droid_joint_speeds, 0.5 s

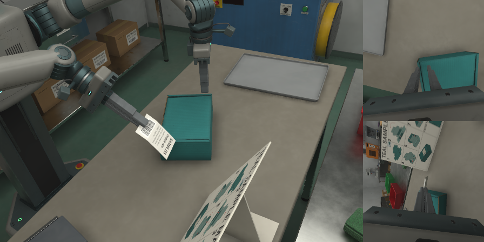R joints 114 22 -108 111 -124 63 -3, 716 2 1040, 74 20 -65, -62 -18 -76, 0. L joints 113 33 -119 70 114 -83 59, 732 301 979, 0 0 -100, 47 -88 0, 25. Torso joints 620. Base. Camera 1211 -463 1580, -48 61 -64, 83 54 -10

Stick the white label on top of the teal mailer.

[-0.09, -0.40, 0.06, -0.42, 0.08, -0.20, -0.24, 1.00, 0.00, 0.00, 0.00, 0.00, 0.00, 0.00, 0.00, 0.80, 0.000, 0.000, 0.000, 0.000]
